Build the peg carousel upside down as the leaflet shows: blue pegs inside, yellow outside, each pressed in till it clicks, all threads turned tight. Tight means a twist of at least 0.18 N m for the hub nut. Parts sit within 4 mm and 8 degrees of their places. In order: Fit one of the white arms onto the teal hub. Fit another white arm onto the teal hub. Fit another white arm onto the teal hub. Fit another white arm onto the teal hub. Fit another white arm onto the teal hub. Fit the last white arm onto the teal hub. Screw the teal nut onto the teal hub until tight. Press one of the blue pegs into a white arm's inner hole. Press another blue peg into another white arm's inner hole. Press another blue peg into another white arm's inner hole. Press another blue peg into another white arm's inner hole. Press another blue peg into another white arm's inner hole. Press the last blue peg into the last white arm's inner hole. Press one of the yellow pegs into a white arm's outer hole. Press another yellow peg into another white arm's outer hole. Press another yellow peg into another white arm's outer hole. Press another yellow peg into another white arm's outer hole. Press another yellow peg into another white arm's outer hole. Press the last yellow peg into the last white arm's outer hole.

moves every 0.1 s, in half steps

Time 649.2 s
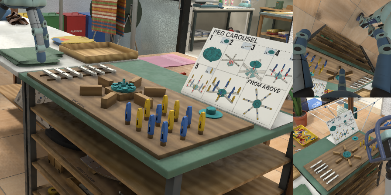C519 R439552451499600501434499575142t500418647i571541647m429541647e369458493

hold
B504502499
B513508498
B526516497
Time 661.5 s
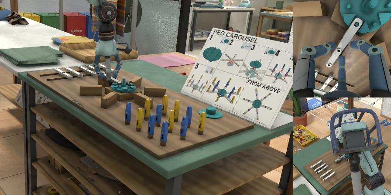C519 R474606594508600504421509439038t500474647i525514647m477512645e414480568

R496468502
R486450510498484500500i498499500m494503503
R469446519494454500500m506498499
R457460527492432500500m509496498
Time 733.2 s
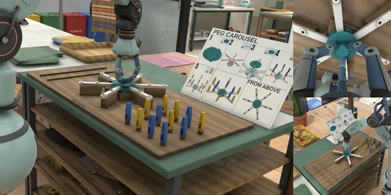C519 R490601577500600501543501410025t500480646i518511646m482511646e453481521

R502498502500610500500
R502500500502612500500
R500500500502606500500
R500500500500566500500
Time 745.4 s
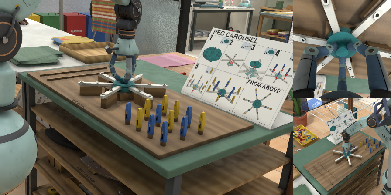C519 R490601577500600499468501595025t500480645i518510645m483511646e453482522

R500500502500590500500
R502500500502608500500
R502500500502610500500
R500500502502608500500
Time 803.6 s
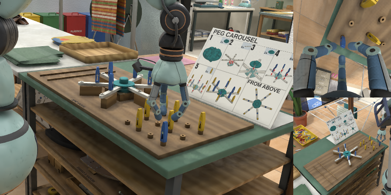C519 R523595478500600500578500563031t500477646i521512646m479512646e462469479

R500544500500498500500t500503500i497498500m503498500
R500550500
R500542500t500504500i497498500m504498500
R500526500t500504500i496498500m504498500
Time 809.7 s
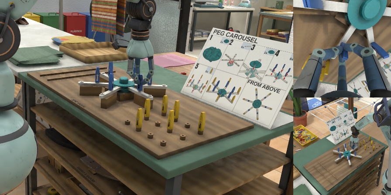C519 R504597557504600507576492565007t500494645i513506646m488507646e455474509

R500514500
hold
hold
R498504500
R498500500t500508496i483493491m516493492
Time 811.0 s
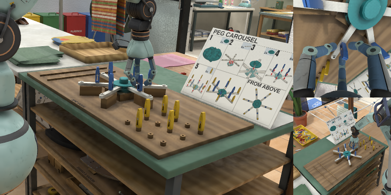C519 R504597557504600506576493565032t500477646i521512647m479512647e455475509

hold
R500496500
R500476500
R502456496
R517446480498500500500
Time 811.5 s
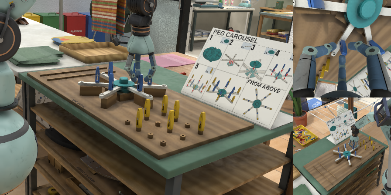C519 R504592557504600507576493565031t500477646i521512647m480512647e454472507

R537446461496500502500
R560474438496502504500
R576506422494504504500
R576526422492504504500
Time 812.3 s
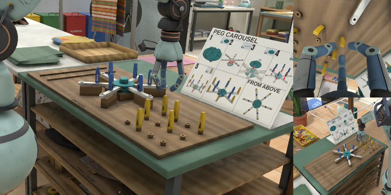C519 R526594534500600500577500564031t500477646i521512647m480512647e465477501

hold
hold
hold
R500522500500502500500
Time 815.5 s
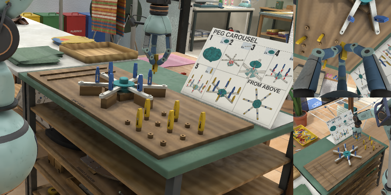C519 R514575549500600500579500562009t500491645i513507646m487507646e454470501

R419500602
R417500602502502502500
R417502602502502502500
R417502602502502502500i486496493
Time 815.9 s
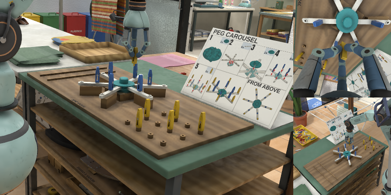C519 R496575571501600500580500560009t500491645i513507646m487507646e449471509

R417500602502502502500
R419500600
R419500600500502500500
R419502600
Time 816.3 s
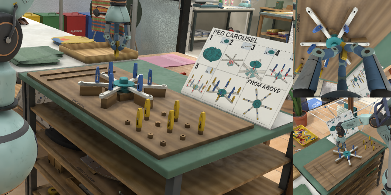C519 R479575593501600499581500559009t500491645i513507646m487507646e444476520

R423508596502502502500
R440538576
R461566551
R481568524
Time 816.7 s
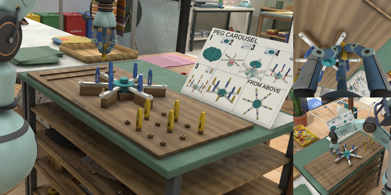C519 R467585608500600499581501559009t500491645i513507646m487507646e441484532

R496552506502502500500
R500526498
hold
R500502500
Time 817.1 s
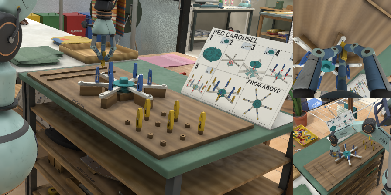C519 R467590608500600500582500558009t500491645i513507646m487507646e441487534

Rt500505497m514496494
hold
hold
R500510498504500496500m515496493
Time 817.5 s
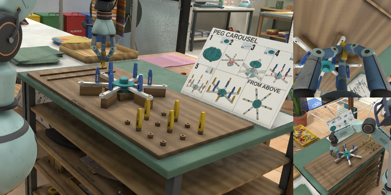C519 R467590608500600500582499558010t500491645i513507646m487507647e441487534

R498520496508502492500
R498520496
R498514498
R502510500
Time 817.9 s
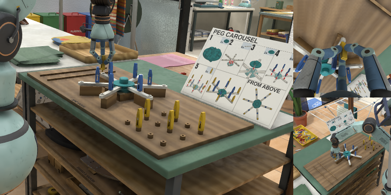C519 R467594607504600504582495557010t500491645i513507646m487507647e441486534

R502506500
R502504500
R502504498
R502506500
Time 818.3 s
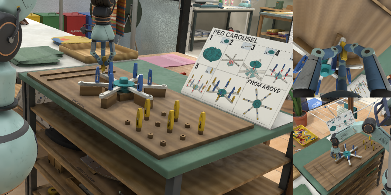C519 R467595607504600504582495557009t500491645i513507646m487508647e441487534

R500506500
hold
R498506500
hold
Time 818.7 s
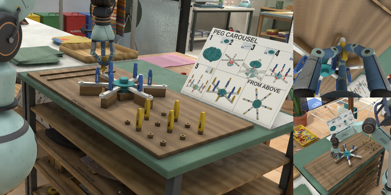C519 R467595607504600504582495557009t500492645i513507646m487508646e441487534

R500506500
R500504500t500504498i486497493
R500496500
R498486500
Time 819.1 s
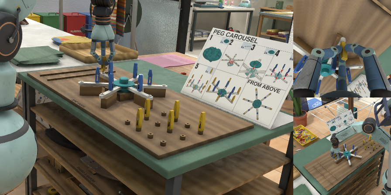C519 R467594607504600504582495557010t500492645i513508646m487508646e441486534

R498478500
R500478500
R500486500t500503498
hold
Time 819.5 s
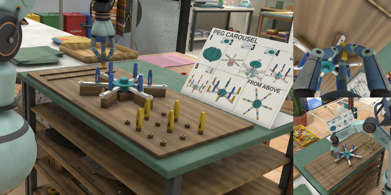C519 R467591607504600504582495557010t500491645i513508646m487508646e440485533

R500500500
hold
R500502500500500498500m515497492
R498508500500500496500
R498516500500500494500
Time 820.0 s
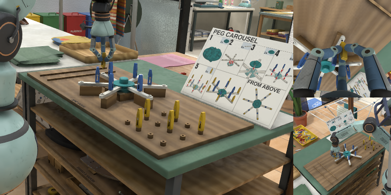C519 R467592607505600503582494557010t500491645i513508646m487508646e440485533

R498516502t500503499
R500512500i485496493
R502508500
R502506498
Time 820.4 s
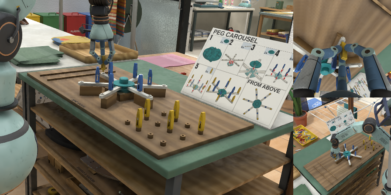C519 R467594607507600503582493557010t500491645i513508646m487508646e440486534

R502506498
R502506500
R502506500m515497493
R500506500
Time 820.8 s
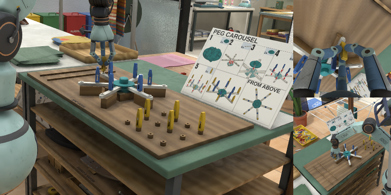C519 R467595607507600504582492557010t500491645i513508646m487508646e440486534

R500506500
hold
hold
R498508498500500498500t500505497i481494490m519495490
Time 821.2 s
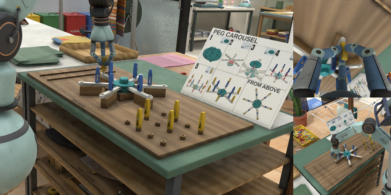C519 R467596607507600504582492557010t500491645i513508646m487508646e440486534

R498512498502500496500t500509495i477492487m523493487
R498516498t500509495i476492486
R500518500m524492486
R500518500i478493488m523493488
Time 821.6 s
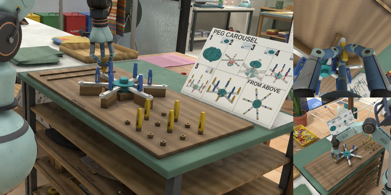C519 R467597607509599505582490557008t500493644i512508645m487508646e440486534

R500520500m523493487
hold
hold
R500506498
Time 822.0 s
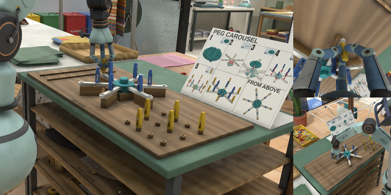C519 R467598607509599505582490557008t500493644i512508646m488508646e440487535

R498500498
R496500498
R496500496
R494500494
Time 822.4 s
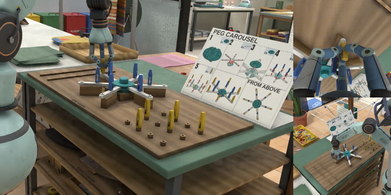C519 R467597606509600505582490557009t500493644i513508646m488508646e440486534

R494500496t500507496i477493487
R496500498
hold
Rt500507497
Rt500505498i483493491m517494491
Rt500502499i494498497m506498497
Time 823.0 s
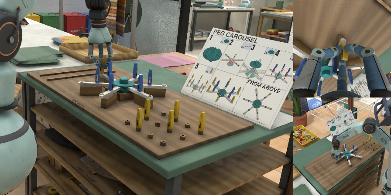C519 R466597606509600505581490557009t500492645i513507646m488508646e439485534

Rt500499499i501501500m499501500
Rt500497499i502502500m498502500
Rt500495500i504503500m496502500
Rt500488501i508505500m492504500
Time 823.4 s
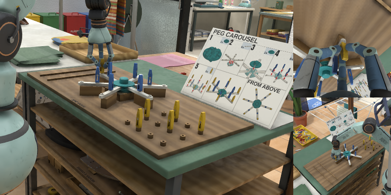C519 R466597606509600505582490557017t500488644i516510646m484510646e439485534

Rt500489502
Rt500492502i503502501m497501501
Rt500496501
Ri499499500
R500496500
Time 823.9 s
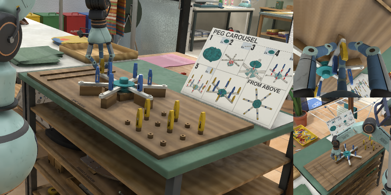C519 R466597606509600505582490557031t500477646i521512647m479512647e439485534

R500474500
R502450494
R515438470
R532440443
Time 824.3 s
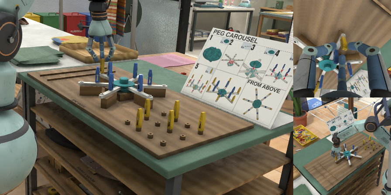C519 R467588603509599505582490557031t500477646i521512646m480512647e439480529

R550466411498498502500
R561494392496496504500
R565508384496496504500
R565510382
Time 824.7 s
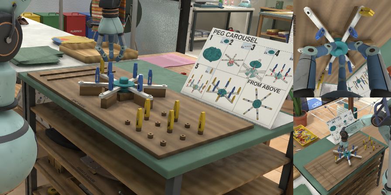C519 R479585582506600504580492559031t500477646i521512646m480512647e442472515

R565508384496498502500
R565508384496496504500
R567508382496496504500
R567508382496498504500
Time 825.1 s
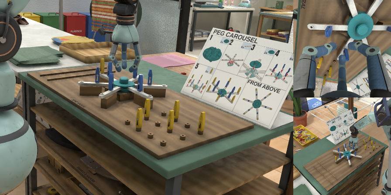C519 R493586556503600503579495561031t500477646i521512646m480512647e446467504

R565508384494498504500
R565510384494496502500
R561514392496496502500
R555518403
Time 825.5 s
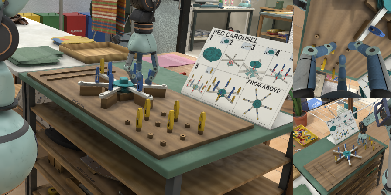C519 R506588531501600501578499563031t500477646i521512646m480512647e451467496

R538532435
R517540470498500500500
R506528492
R502510498498500500500
